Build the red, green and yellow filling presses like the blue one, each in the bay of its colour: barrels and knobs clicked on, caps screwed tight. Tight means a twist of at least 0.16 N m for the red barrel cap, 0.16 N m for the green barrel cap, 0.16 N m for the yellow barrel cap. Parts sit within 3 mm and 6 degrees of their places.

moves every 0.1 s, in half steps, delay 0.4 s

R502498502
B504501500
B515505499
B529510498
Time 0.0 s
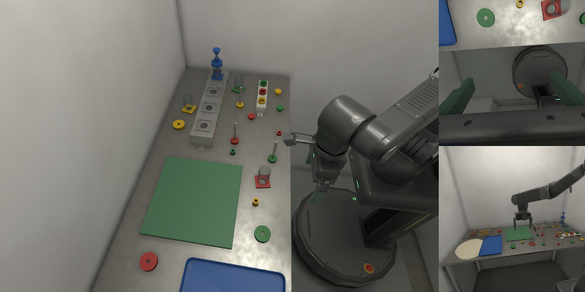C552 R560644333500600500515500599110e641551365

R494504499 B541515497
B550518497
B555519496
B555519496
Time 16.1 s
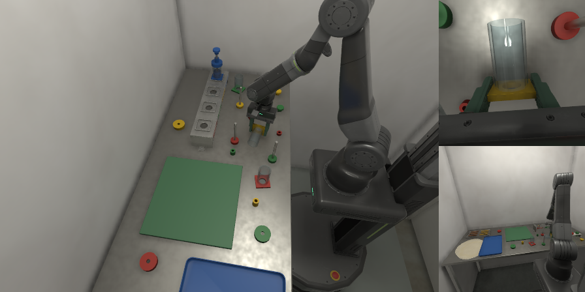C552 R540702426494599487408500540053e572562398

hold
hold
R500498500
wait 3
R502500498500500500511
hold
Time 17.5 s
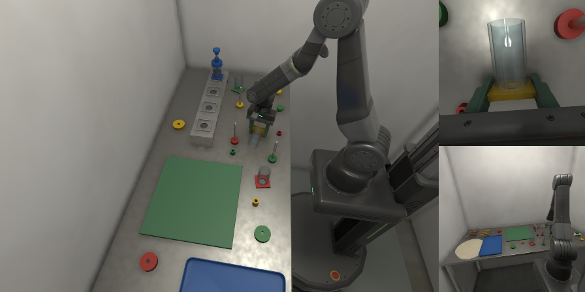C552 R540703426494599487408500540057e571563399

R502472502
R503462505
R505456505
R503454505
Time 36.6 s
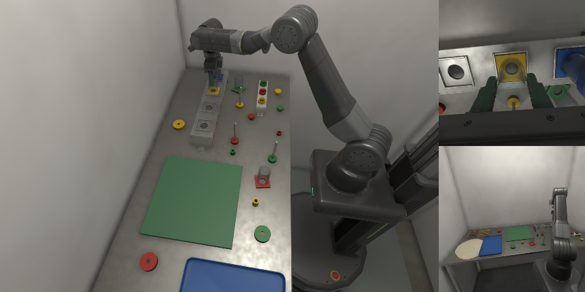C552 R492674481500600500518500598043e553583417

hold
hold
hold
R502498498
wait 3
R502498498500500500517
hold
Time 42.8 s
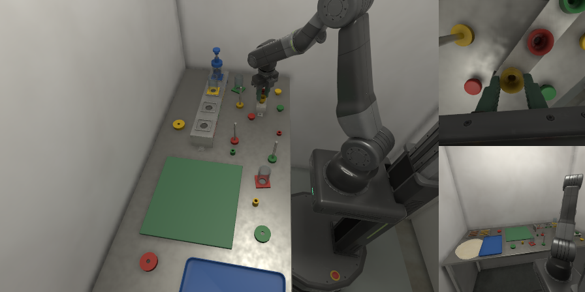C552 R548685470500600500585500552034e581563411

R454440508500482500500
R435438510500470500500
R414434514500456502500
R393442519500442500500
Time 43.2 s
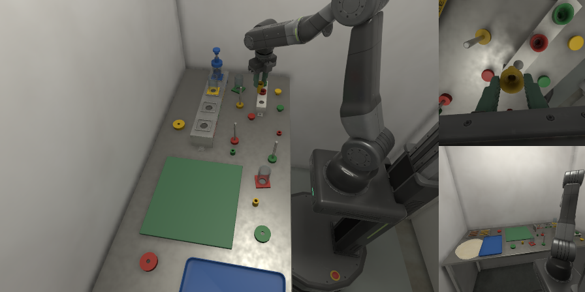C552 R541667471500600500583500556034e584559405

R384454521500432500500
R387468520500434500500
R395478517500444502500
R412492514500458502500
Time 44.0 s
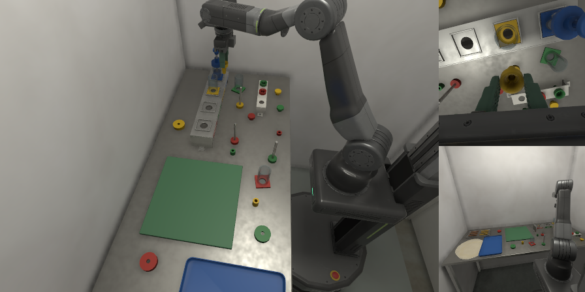C552 R500650479501600499523500597034e562573413

R496540499500500500500
R503522496
hold
hold
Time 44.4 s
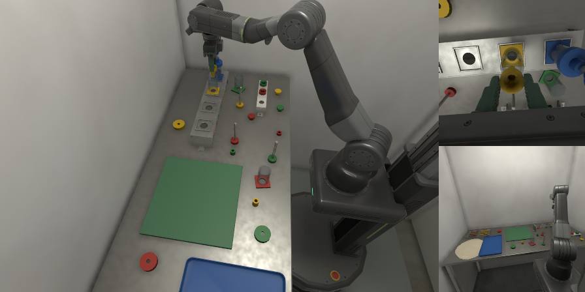C552 R492658481500600500517500599034e555580416

hold
R502504498
R502508498
R502512498
R502514498
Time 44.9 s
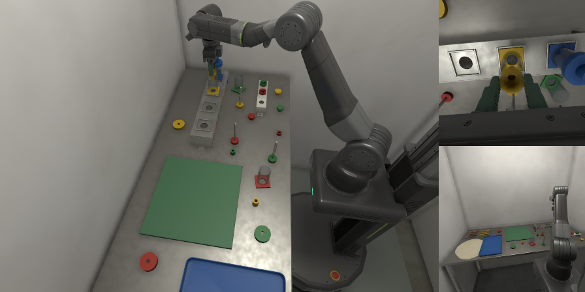C552 R492661481500600500516500599034e555581416

R502514498
R503512496
R503508496
hold
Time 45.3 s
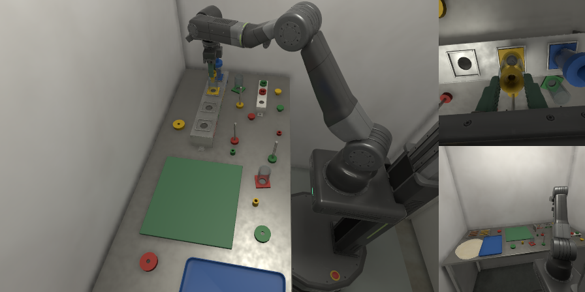C552 R492664481500600500516500599034e554581417

hold
hold
R500498498500500500518
hold
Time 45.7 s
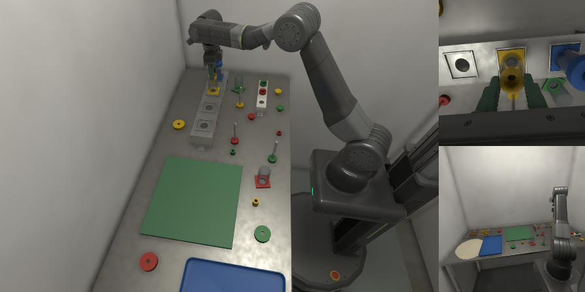C552 R492666481500600500516500599034e554582417

hold
hold
hold
hold
R505488497
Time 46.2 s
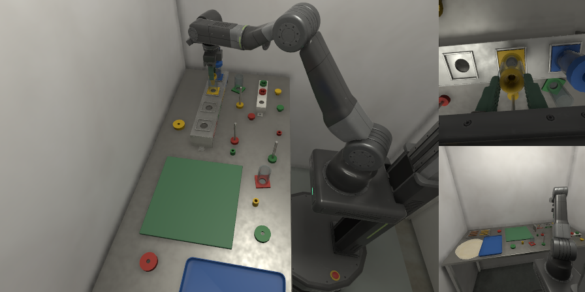C552 R492666481500600500516500599050e554582417

R511474496
R526466493500500500479
R545470488
R564484483
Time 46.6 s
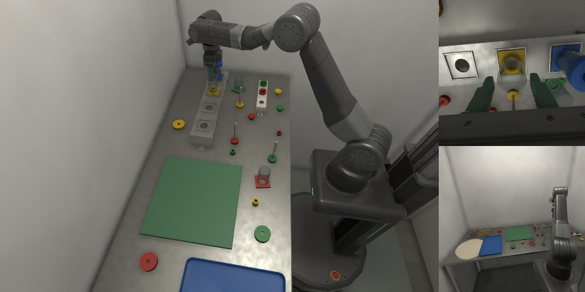C552 R492666481500600500516500599052e554582417

R581504479502498500500
R590522476
R592536476500498500500
R579538480
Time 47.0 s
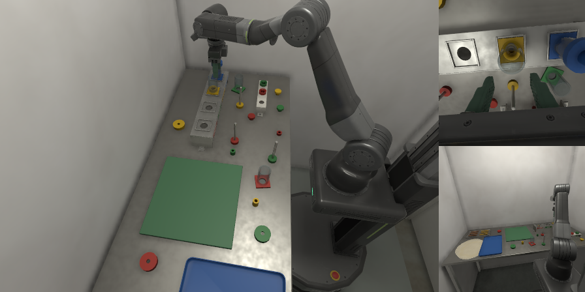C552 R503661478500600500516500599039e561575414

R557528486
R532514492
R513506494
hold
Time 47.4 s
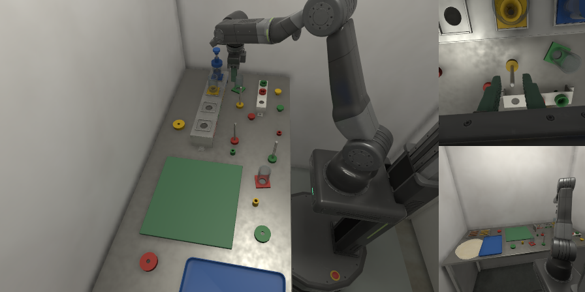C552 R519667474500600500515500599031e571567410

hold
hold
R502512498
R502528498
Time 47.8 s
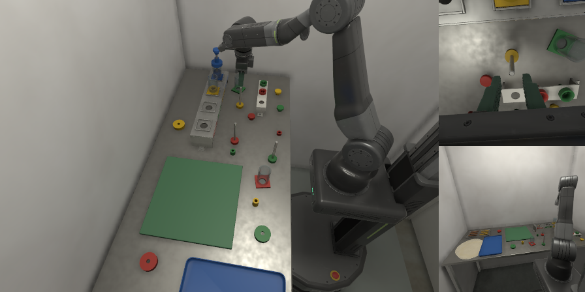C552 R523670474500600500515500599031e573566410

R500542498
R500548498
R500544498
R503532496
R503516496
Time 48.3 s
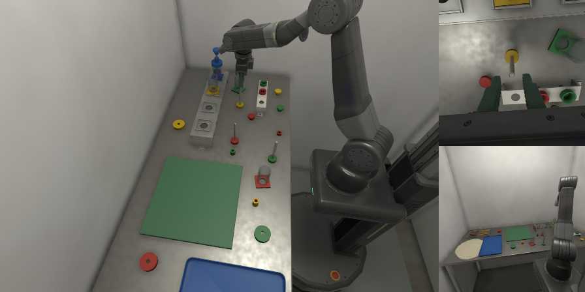C552 R523674474500600500515500599031e571567411

hold
hold
R500498498500500500469
hold
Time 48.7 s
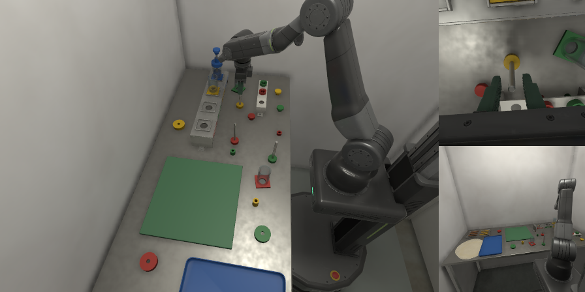C552 R523683474500600500515500599031e568570413

hold
hold
hold
hold
hold
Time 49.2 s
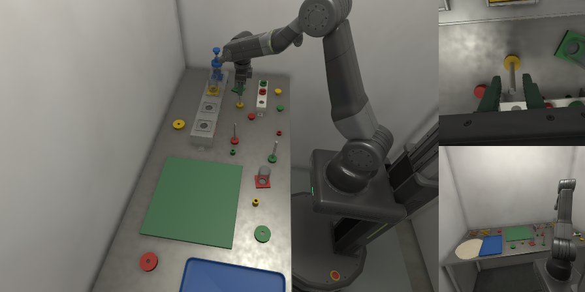C552 R523683474500600500515500599029e568570414

hold
R502480498
R500460498
R494432499
R484412501
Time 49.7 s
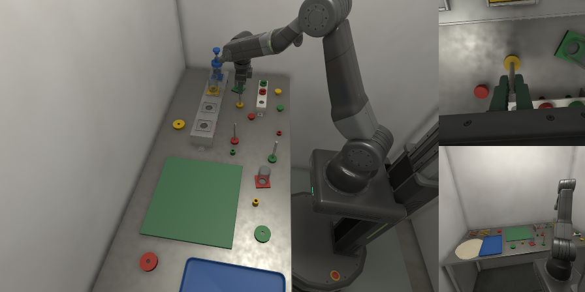C552 R523683474500600500515500599009e568570414

R471392505
R460384509
R453382510
R447388511
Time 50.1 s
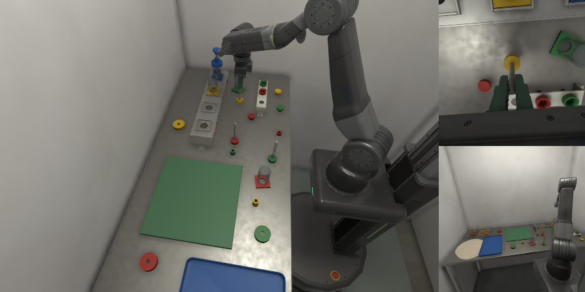C552 R521670474500600500515500599009e572566410

R439412511
R430444513500502500500
R430476513
R439498513500502502500
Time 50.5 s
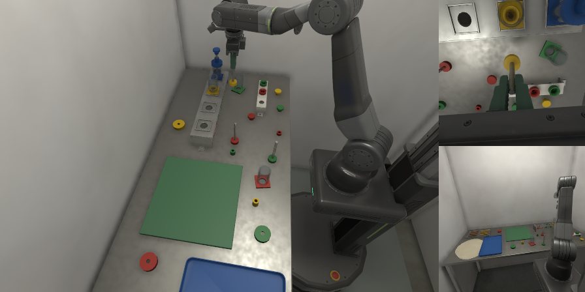C552 R511645476500600500515500599009e571566408

R453510510
R469514504
R486510501
hold
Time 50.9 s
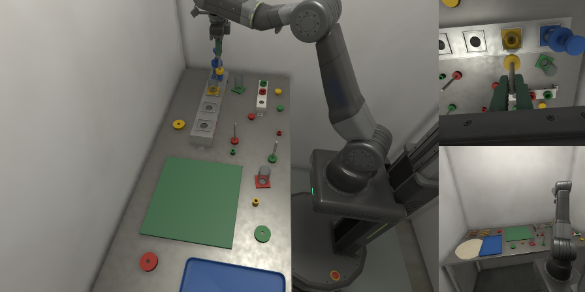C552 R495639480500600499517500599009e560575413

R502498498
hold
hold
R501504496
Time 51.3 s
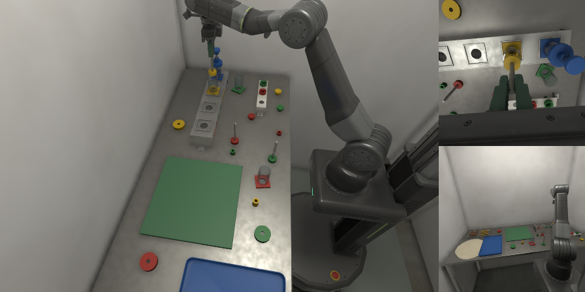C552 R492641481500600500516501599009e557578415

R501510496
R503512496
R502512498
R502512498
R502516498
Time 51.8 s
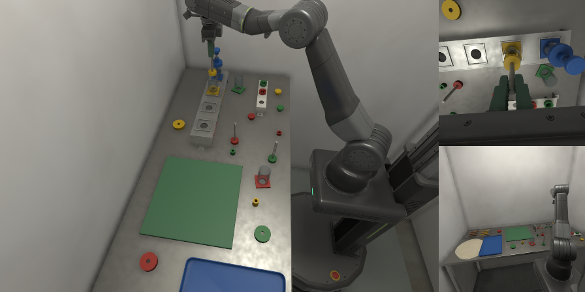C552 R492642481500600500516500599009e557578415

R503524496
R501534496
R500544498
R502548498
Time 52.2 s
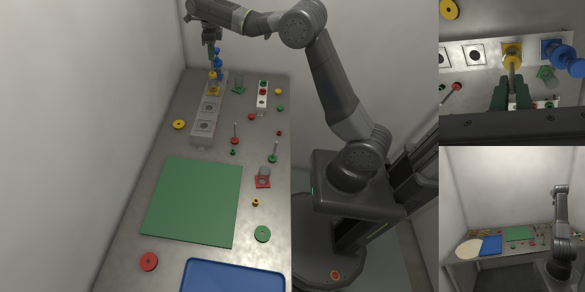C552 R492645481500600500516500599009e557578415

R502542498
R503530496
R503514496
hold
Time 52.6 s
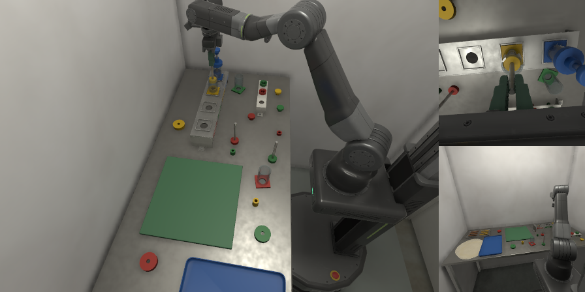C552 R492654481500600500516500599009e556579416

R500498498
hold
hold
hold
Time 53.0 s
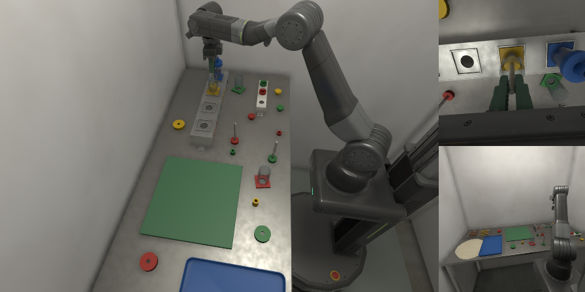C552 R492659481500600500517500599009e555580416

R502498498502500500517
hold
R503498496500500500500
hold
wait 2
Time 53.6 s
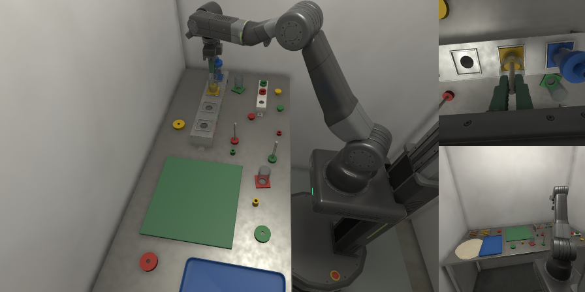C552 R492660481500600500517500599009e555580416

R500488498
R500472498
R499454494
R494438489
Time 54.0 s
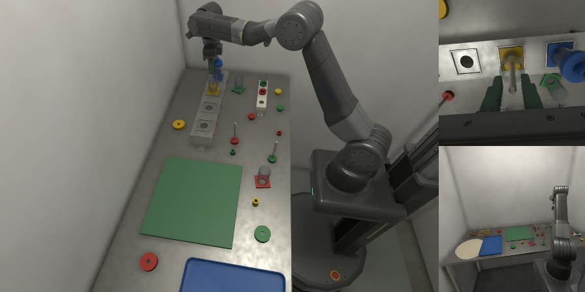C552 R492660481500600500517500599026e555580416

R480442476500498500540
R466462463500498500540
R454490451500496500540
R445514443500492500540
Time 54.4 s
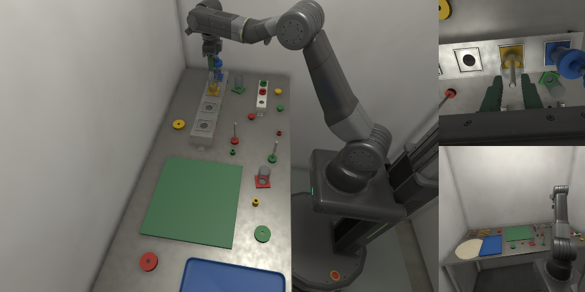C552 R491653480500600500517500599026e556579415

R440542438500490500531
R440572438500488500500
R442594438500488500500
R444602441500488500500
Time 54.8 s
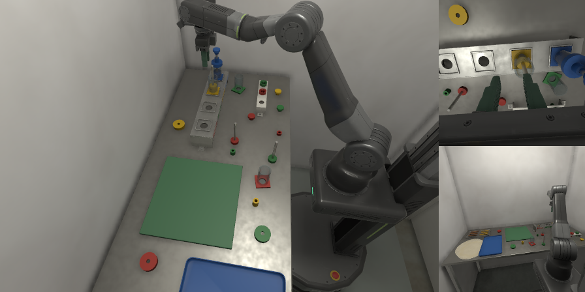C552 R483647472500600500514500599054e551580410

R444602443500490502500
R445602443500490502500
R449598446502492500500
R452588450502494500500
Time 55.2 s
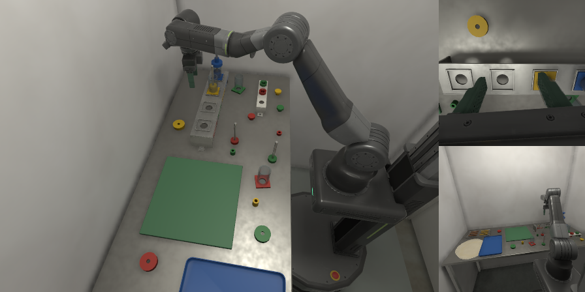C552 R470664459501600500505500600074e542587406

R463570460500496502500
R476548473
R488526486
R497510493
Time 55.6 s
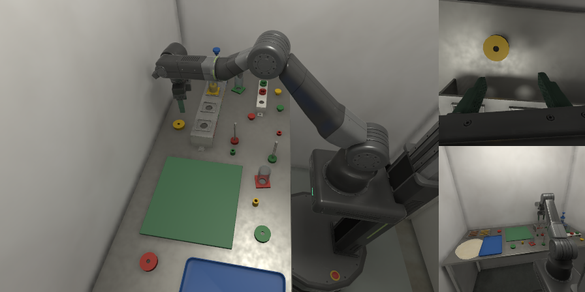C552 R458686447501600501499499600074e532598402

R500500498
hold
hold
hold
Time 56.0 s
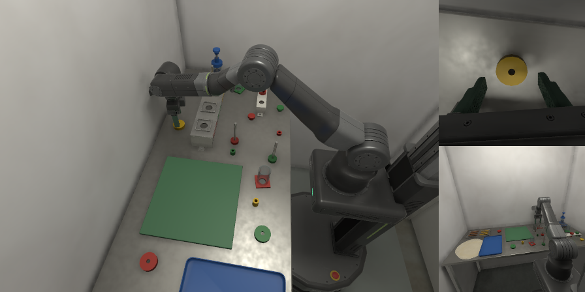C552 R453696442500600500497500600074e528603401

hold
R502498500
hold
R502498500
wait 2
R502516498
R502534498
R502544500
R502538500
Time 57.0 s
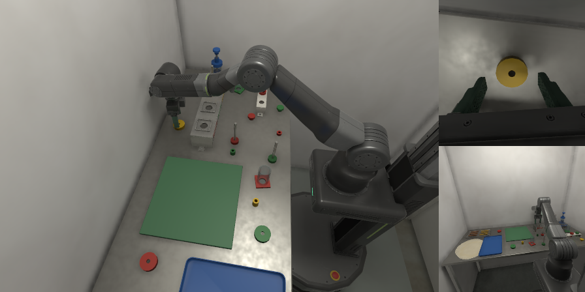C552 R453696443500600500497500600074e528603401

R502522498
hold
hold
R502498498500500500460
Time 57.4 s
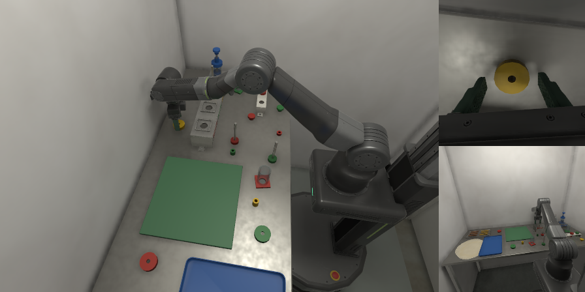C552 R453703443500600500497500600074e527606401

R502498498500500500460
R502498500500500500460
hold
R502498498500500500460
R500498498500500500490
R500498498500500500490
